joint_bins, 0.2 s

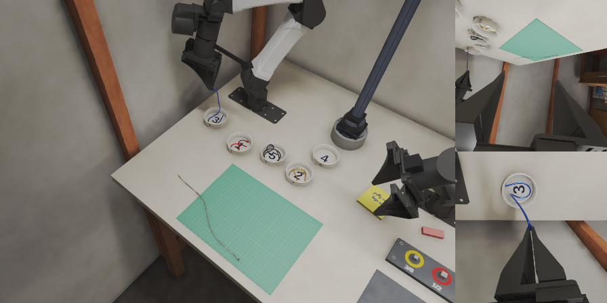R joints -38 -32 124 73 86 32, 202 -368 135, 25 -11 -96, 91 36 19, 4. L joints 15 -38 131 47 56 -34, 259 170 160, 38 -68 -63, 88 48 1, 75. Camera 777 185 831, -47 -40 -78, -65 76 -1

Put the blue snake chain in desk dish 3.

126 132 148 106 128 128 0 128 128 128 128 128 128 255
